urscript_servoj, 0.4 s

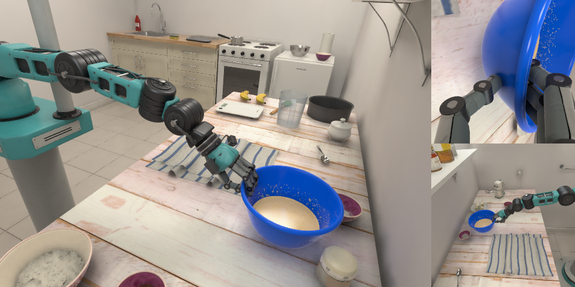R joints -91 81 29 0 22 1, 8 855 85, -1 75 -66, 0 66 75, 2, tips 0 -8 121, 19 12 123, 0 8 123, -19 10 123. Camera 470 960 461, -81 -34 -48, -41 91 5
servoj([-1.5864, 1.4093, 0.5018, 0.0050, 0.3845, 0.0124])
rq_move(251)
set_thumb([0.000, -0.008, 0.121])
set_index([0.019, 0.012, 0.123])
set_middle([0.000, 0.008, 0.123])
set_ring([-0.019, 0.010, 0.123])

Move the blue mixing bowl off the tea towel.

servoj([-1.5865, 1.4083, 0.5059, 0.0054, 0.3784, 0.0123])
rq_move(222)
set_thumb([0.000, -0.017, 0.121])
set_index([0.019, 0.019, 0.123])
set_middle([0.000, 0.017, 0.123])
set_ring([-0.019, 0.018, 0.123])
